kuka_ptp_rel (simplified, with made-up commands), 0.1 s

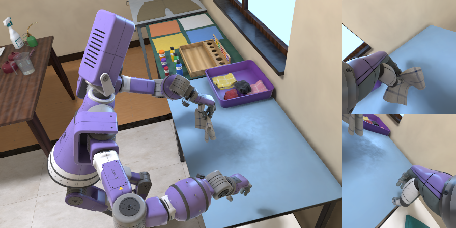R joints 99 81 -83 101 95 -41 -16, 506 -364 896, 3 1 -100, 87 50 3, 37, tips 15 21 124, 21 73 125, 4 73 125, -13 73 122. L joints 85 14 -52 114 26 -113 60, 508 0 979, 0 0 -100, -100 -1 0, 1, tips 15 -37 125, 21 -53 126, 4 -54 125, -13 -48 122. Torso joints 406. Base. Camera 272 -948 1876, 6 75 -66, 97 -19 -13

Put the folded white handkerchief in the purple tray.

R: PTP_REL {A1 -0.04, A2 0.00, A3 0.00, A4 -0.12, A5 0.17, A6 0.03, A7 -0.20}
L: PTP_REL {A1 0.04, A2 -0.09, A3 -0.06, A4 -0.09, A5 -0.04, A6 -0.02, A7 0.02}
L: GRIP(0.0)
SET_base({forward 3.9, left 6.1, turn_left 0.09})
